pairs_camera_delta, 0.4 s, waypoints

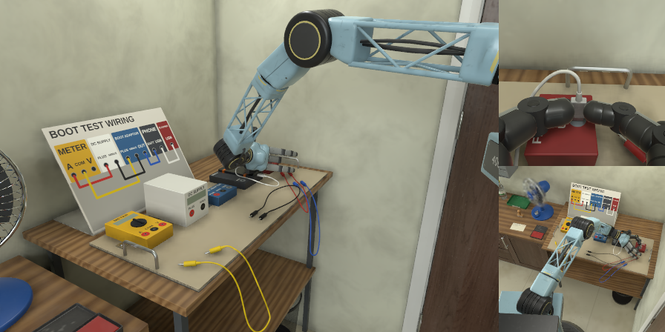R 80 -31 1323, 52 4 86, 84 16 -51, 8, tips 0 -19 159, 30 94 176, 0 12 161, -30 94 176. Base. Camera 452, 0 -95 -32

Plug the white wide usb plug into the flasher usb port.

position x=+1 y=+5 z=+2 rotation rx=-0.1 ry=+0.0 rz=+0.0 grip=-8 thumb thumb_x=+0 thumb_y=+16 thumb_z=-10 index index_x=+0 index_y=+0 index_z=+0 middle middle_x=+0 middle_y=-26 middle_z=-17 ring ring_x=+0 ring_y=+0 ring_z=+0 | base forward=+0 left=+0 turn_left=+0.0
